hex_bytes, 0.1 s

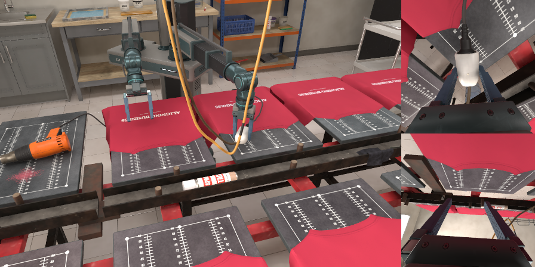R -252 596 1026, 16 69 -70, 98 0 22, 80. L 156 670 994, 0 100 0, 93 0 -36, 49. Camera 741, -1 55 83, 100 2 0

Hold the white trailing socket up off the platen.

7A47FB7A28008008000007FF80278380080080083B
